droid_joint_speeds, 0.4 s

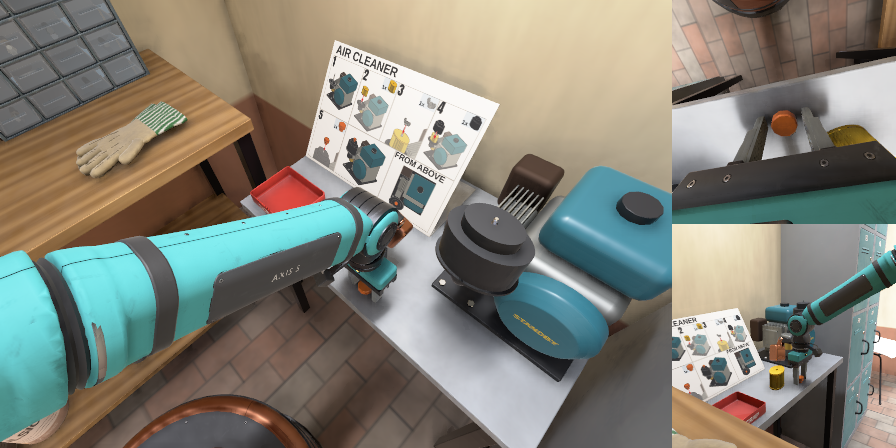R joints 6 0 124 0 55 3, 584 -55 736, 0 -1 -100, 16 99 0, 47. Camera 336 -225 1363, 44 40 -80, 59 -81 -8

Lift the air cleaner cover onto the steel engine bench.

[0.00, -0.13, -0.07, 0.00, 0.07, 0.00, 0.57]
